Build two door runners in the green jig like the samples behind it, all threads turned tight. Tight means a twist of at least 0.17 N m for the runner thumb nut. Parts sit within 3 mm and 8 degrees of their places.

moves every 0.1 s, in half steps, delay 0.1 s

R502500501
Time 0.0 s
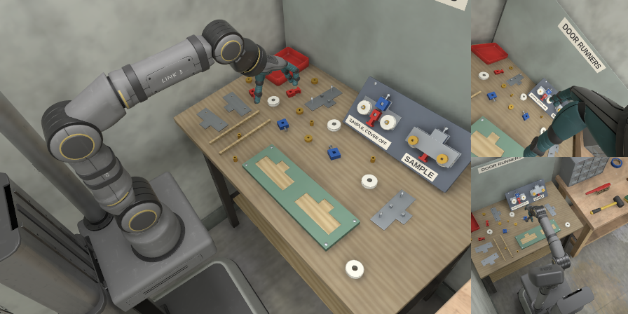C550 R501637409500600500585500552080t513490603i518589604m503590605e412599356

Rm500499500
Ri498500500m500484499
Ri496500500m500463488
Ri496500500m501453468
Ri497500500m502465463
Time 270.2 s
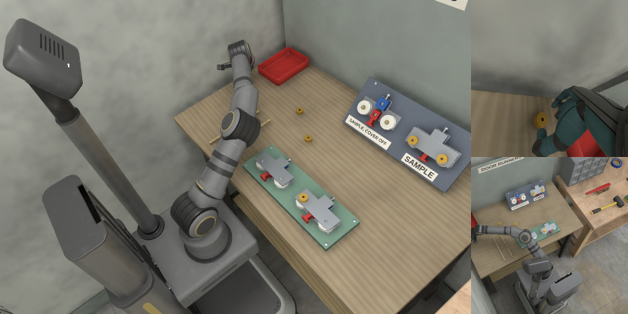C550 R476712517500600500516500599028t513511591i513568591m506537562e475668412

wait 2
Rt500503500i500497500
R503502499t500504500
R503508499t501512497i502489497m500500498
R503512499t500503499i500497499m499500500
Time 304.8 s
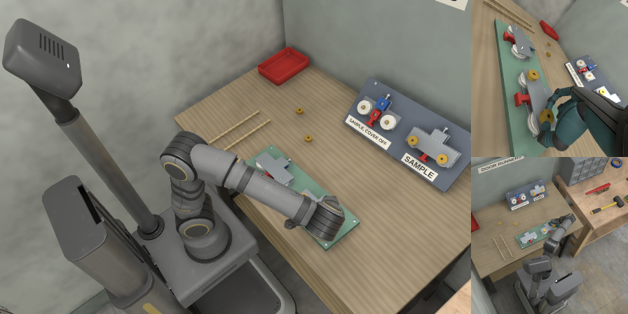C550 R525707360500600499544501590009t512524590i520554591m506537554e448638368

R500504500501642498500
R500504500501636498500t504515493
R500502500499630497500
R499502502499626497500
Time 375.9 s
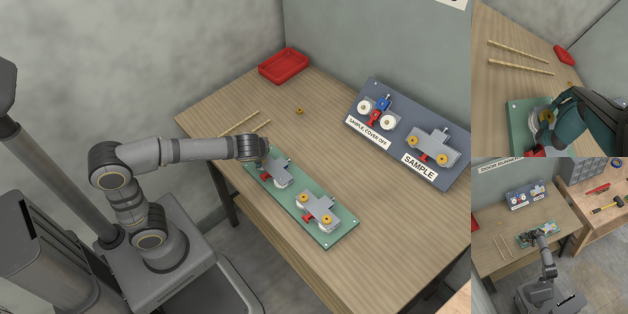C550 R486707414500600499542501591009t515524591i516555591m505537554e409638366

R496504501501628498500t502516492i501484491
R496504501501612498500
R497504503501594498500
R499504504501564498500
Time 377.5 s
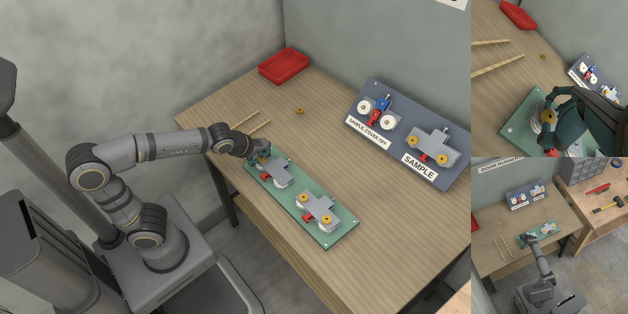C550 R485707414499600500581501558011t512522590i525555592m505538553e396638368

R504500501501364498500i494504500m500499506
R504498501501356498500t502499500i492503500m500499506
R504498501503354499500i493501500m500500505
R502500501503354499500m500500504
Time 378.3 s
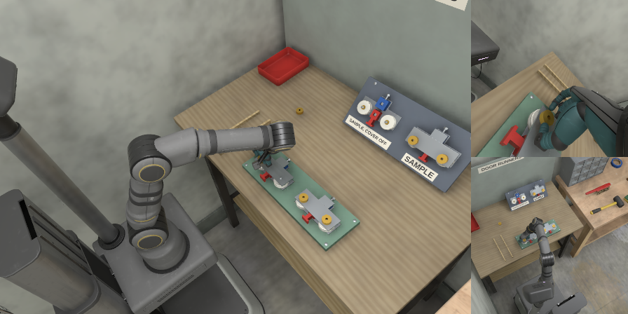C550 R485707415501600500439501580015t514519590i515559592m505536562e429642372

R498500499499396502500
R501500498499432502500
R501500498
hold
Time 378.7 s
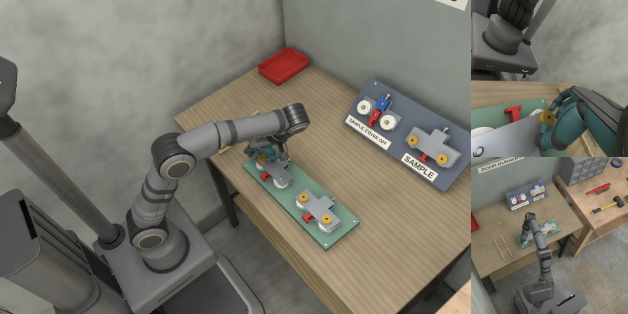C550 R485707415500600500406500535015t514519590i514559592m505536562e440648377

hold
hold
R500500500500500500500
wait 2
Rt500504500i500496500
R502498501500502500500t500505500i500495500
R502498501500508500500i500495500
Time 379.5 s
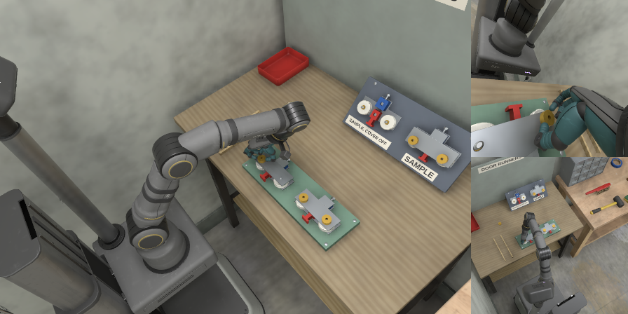C550 R485707415500600500405500532014t514520590i514558592m505536562e440649378

R500498500500522500500t501504499i501496498
R500500500500548500500t501513494i502488493m500500498
R500502500500576500500t502521489i504481488m500500497
R501502498500600500500t503522488i505480487
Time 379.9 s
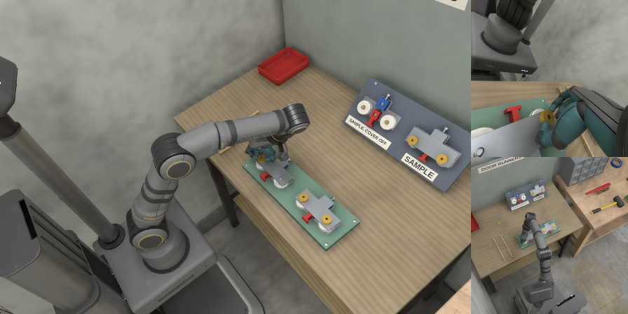C550 R485707415500600500409500542010t514523590i515555591m505536562e439648377

R501502498500616500500t503524487i505479486m500500497
R501502498500624500500t502523488i504479487
R499502497500628500500t501522488i504480488m500500497
R499504497500628500500t502520489i504481489
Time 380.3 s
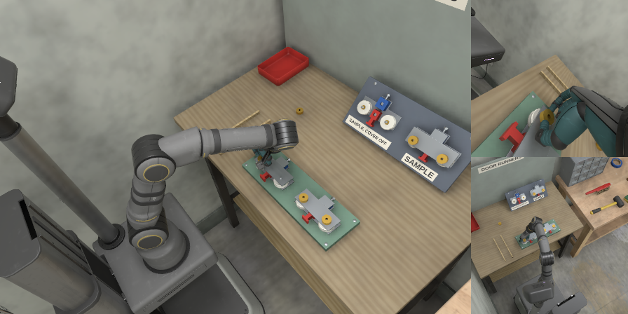C550 R485707415500600500450500586009t515523591i515555591m505536558e429642372

R499504497500628500500t501519490i503482490m500500497
R499504497500626500500t501518491i503483491
R499504497500626500500t501517492m500500498
R498504499500624500500t501516492i503484492m500501498
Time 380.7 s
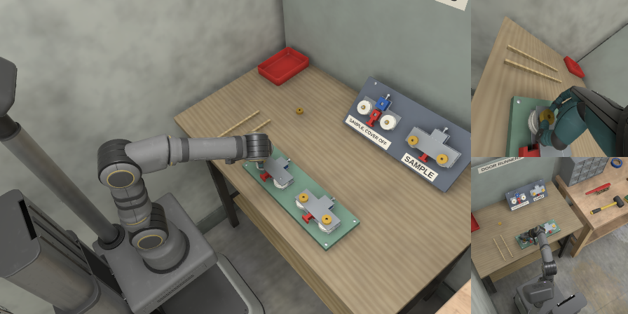C550 R486707414500600499520501598009t515524591i514555591m505536555e412638367

R498504499502622501500t501515492i503485492
R498504499503608499500t501515493m500501499
R498504499501588498500i503485493
R498504499501558498500t501516492i503484492
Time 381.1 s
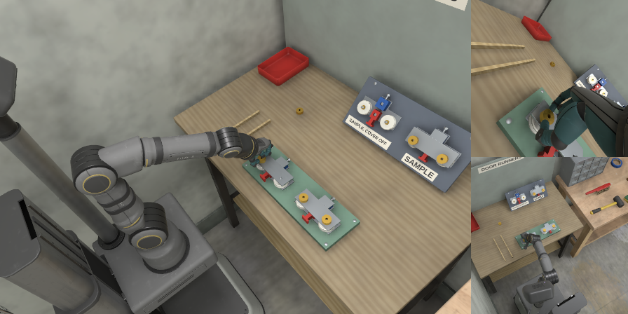C550 R485708414499600500578501563010t515524591i515555591m505537553e399638365

hold
R499504502
hold
hold
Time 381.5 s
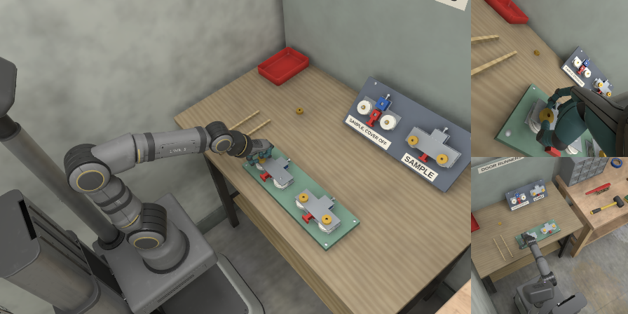C550 R485708414501600501591499541009t514524590i521555592m505538553e395638367

hold
R499502504497496501500t502509497i496489495
R499500504497488501500t500501500i499499500
R499500502497460501500t501499500i501501500
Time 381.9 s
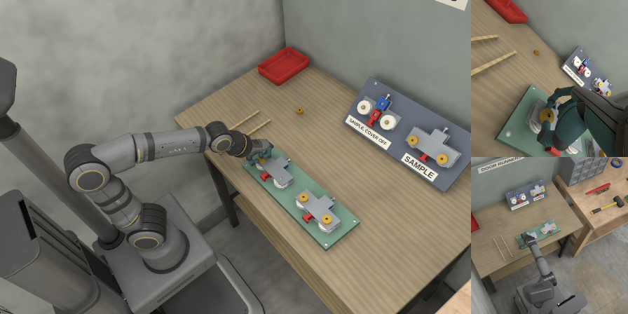C550 R485708414500600500591499541009t513524590i521555592m505538553e395638367

R499500502499426502500t500498500i502501500
R501500503500398500500t500497501i501502500
R504498501500380500500t500497500i501502500
R504498501503372499500i498503500m500499504
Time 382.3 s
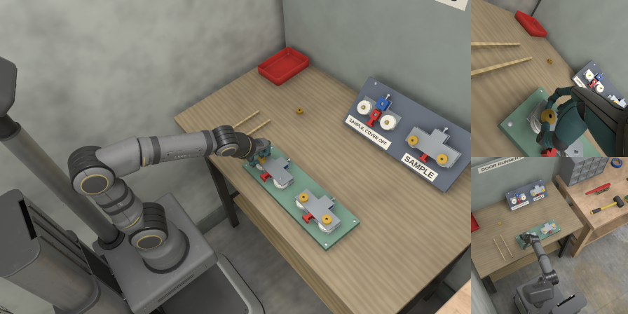C550 R485708414499600499573501568012t513522591i522557592m505538553e400638364

R504498501503370499500t501499500i495502500m500498506
R503498503503370499500t501499500i494501500m500499506
R502500501503370499500m500500505
R502500501503370499500m500501504
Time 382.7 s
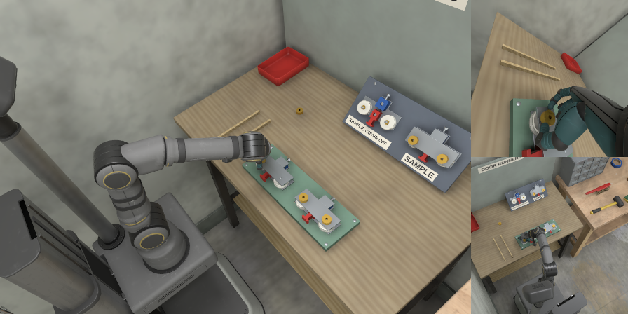C550 R485707415500600499509501600015t513520591i518559592m505536558e414638367

R500502500502370501500i498500499e603534533
R500500500500370500500
R501500498499374502500
R501500498499390502500
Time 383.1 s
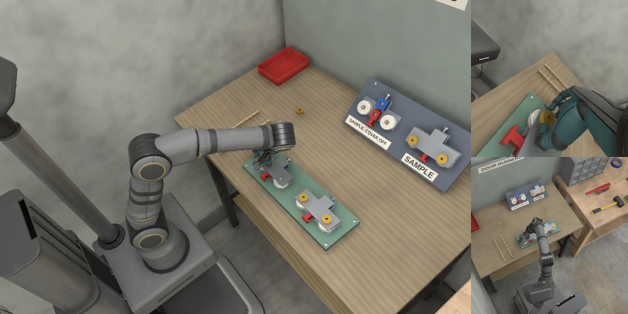C550 R485707415501600500439501579016t514520591i515559591m505537562e431643374

R500500500499412502500
R498500499500444500500
R498500499500472500500
hold
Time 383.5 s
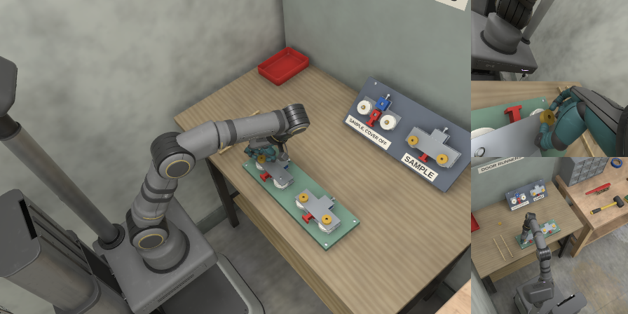C550 R485707415500600500407500536016t514520591i514559591m505537562e440648378

hold
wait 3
Rt501505500i500495500
R502498501
Rt501500500
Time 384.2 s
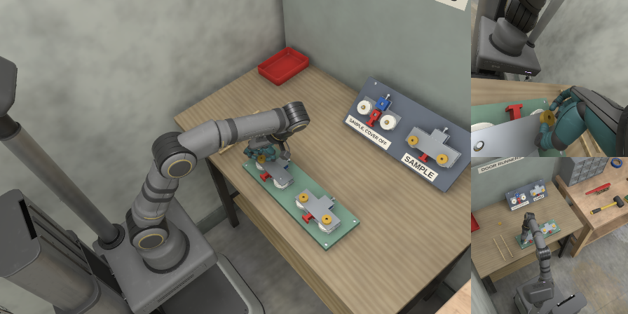C550 R485708415500600500405500532014t514520591i514558591m505537562e440649378

Rt501506498i501496498
R500500500t501515493i502487493m500500498
Rt502521489i504483489m500500497
R500500500500504500500t502520490
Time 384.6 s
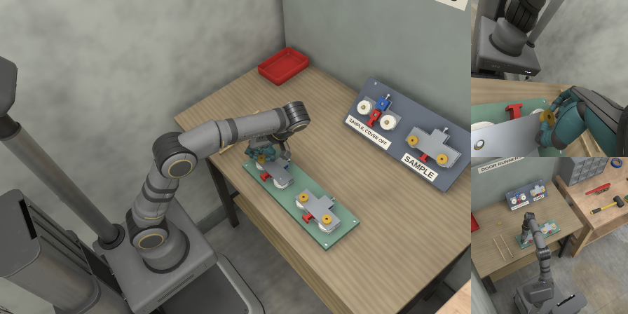C550 R485707415500600500405500532011t514522591i514555591m505537561e440649378

R500500500500512500500t502522489i504481489m500500497
R500500500500534500500t502523488i504480488
R500502500500562500500t503524486i505478486m500500497
R500504500500592500500t502523487i504479487
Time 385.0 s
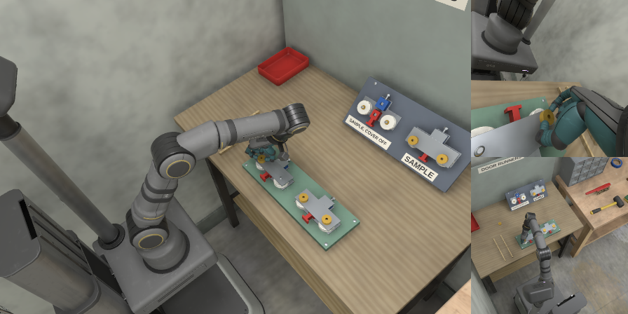C550 R485707415500600500409500542010t515523591i515555591m505537557e440648378

R500504500500614500500m500500498
R501504498500626500500t502522488i504480488m500500498
R501504498500632500500t502521489m500500498
R501504498502634501500i504481489m500500498
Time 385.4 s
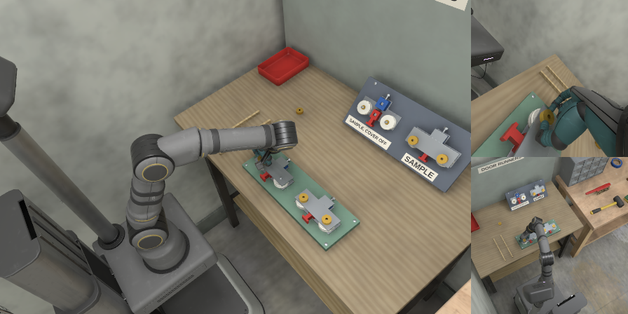C550 R485707415501600500451501587010t515523591i515555591m505537555e430643373

R501504498502636501500t502520489m500501498
R499504497502636501500i504482490
R499504497500636500500
R498504499500632500500t501519490
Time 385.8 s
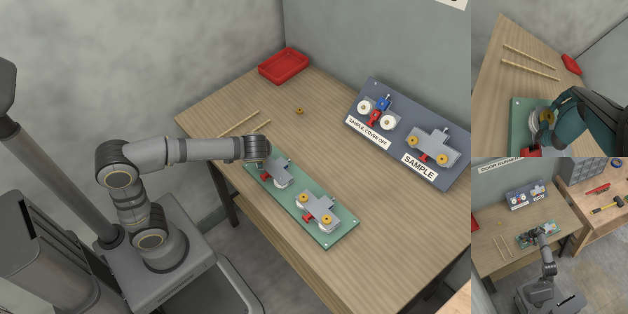C550 R485707414500600500526500597011t515523591i514556591m505538553e413638367

R498504499500626500500
R498504499503616499500
R500504500503600499500
R500504500501580498500e464506536
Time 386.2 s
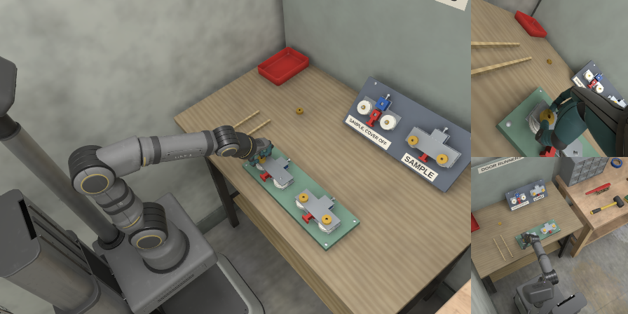C550 R485708414500600500582500557010t515524591i514556591m505538553e399638365

R500504500500550500500
hold
hold
hold
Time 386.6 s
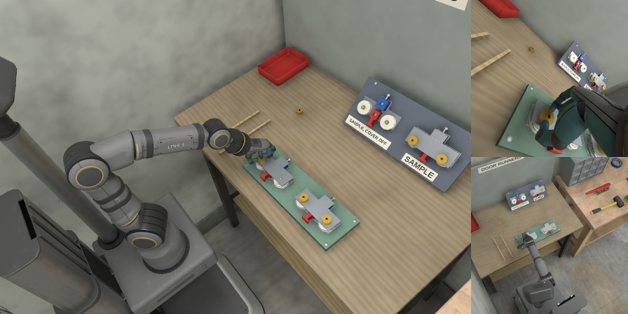C550 R485708414501600500595499532011t515523591i514556591m505538553e394638369

hold
R500504500499498502500t500517492i503483491
R500502500499490502500t500508497i502492497
R499502502499460502500t501500500i498500500
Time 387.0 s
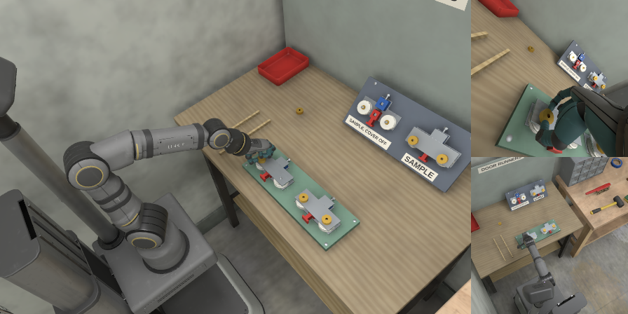C550 R485707414500600500595500532010t513524591i521555591m505538553e394638369

R499500504498426499500t503498500i494502500
R502500501500396500500t502497500i497502500
R503500499500380500500t500497500i498502500
R504500501500370500500
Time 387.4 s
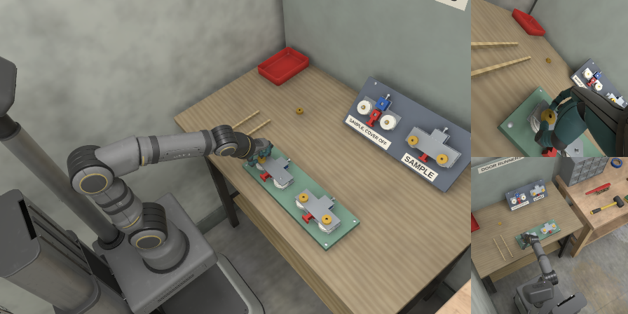C550 R485708414499600500574501567014t515522591i515558592m505538552e398638365

R504498501501364498500
R503498503503362499500
R504498501503362499500m500499502
R502500501503362499500m500500505
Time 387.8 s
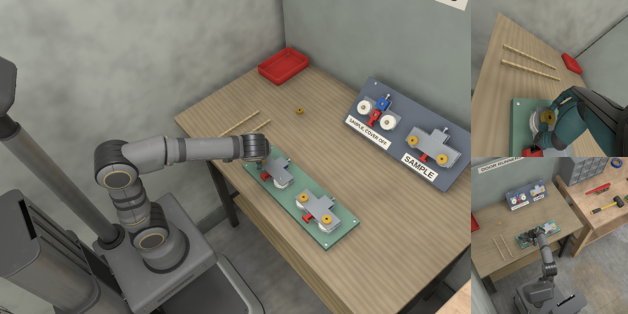C550 R485707414500600499508501600015t515520591i514559592m505538553e412638367

R500500500502362501500m500500505
R500500500502362501500m500500505
R500500500501366503500t499500500m500500504
R501500498499384502500m500499504
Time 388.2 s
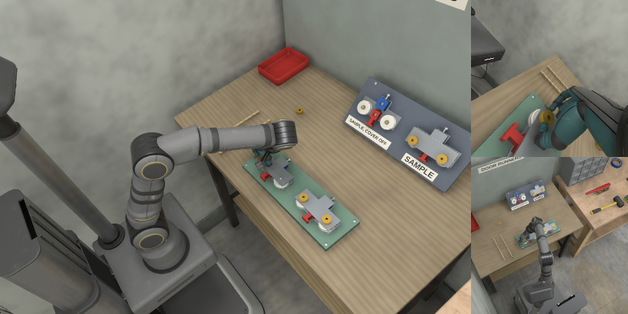C550 R485707415501600500434501575015t515520591i514559592m505537559e430643374

R500500500499406502500
R500500500500440500500
hold
hold
